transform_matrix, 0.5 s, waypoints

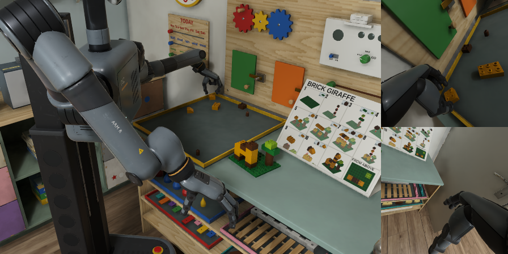R 395 -315 871, 0 0 -100, 100 0 0, 96, tips 17 -13 122, 29 106 123, 6 107 125, -18 107 121. L 335 783 748, 1 1 -100, -96 -27 -1, 39, tips 17 -19 123, 26 -75 124, 6 -75 124, -13 -40 67. Base. Camera 438 -987 1464, -11 88 -47, 99 12 -1
right matrix: 0.000 1.000 0.000 0.395 1.000 0.000 0.000 -0.315 0.000 0.000 -1.000 0.871; gripper: 0.096; thumb: 0.017 -0.013 0.122; index: 0.029 0.106 0.123; middle: 0.006 0.107 0.125; ring: -0.018 0.107 0.121
left matrix: 0.267 -0.964 0.007 0.335 -0.964 -0.267 0.006 0.783 -0.003 -0.008 -1.000 0.748; gripper: 0.039; thumb: 0.017 -0.019 0.123; index: 0.026 -0.075 0.124; middle: 0.006 -0.075 0.124; ring: -0.013 -0.040 0.067
base: 0.000 0.000 0.000

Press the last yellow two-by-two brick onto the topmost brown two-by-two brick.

left matrix: 0.267 -0.964 0.001 0.338 -0.964 -0.267 0.012 0.783 -0.011 -0.004 -1.000 0.725; ring: -0.013 -0.040 0.066
